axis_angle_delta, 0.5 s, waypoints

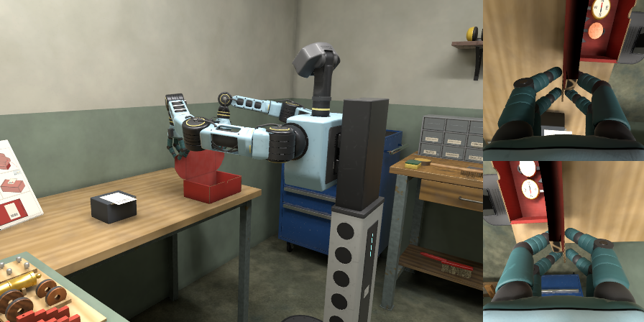R 603 -114 188, 1 14 -99, 100 -3 1, 6, tips 19 -12 131, 19 10 131, -19 10 131, -19 -10 131. L 600 143 187, 2 -14 -99, -100 -6 -2, 3, tips 19 9 131, 19 -10 131, -19 -10 131, -19 10 131. Base. Camera -490 1178 508, 58 -78 -22, -80 -60 2

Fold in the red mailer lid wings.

right position: -1.6 0.4 -0.4; rotation: 0.04 -0.09 -1.00 22.7; gripper: 0.0; thumb: 0.0 0.7 -0.2; index: 0.0 -1.0 -0.3; middle: 0.0 -1.0 -0.3; ring: 0.0 0.9 -0.3
left position: -1.6 -0.4 -0.4; rotation: -0.04 -0.09 0.99 22.4; gripper: 0.0; thumb: 0.0 -1.3 -0.5; index: 0.0 1.8 -0.9; middle: 0.0 1.9 -0.9; ring: 0.0 -1.7 -0.8
base: 0.0 0.0 0.0
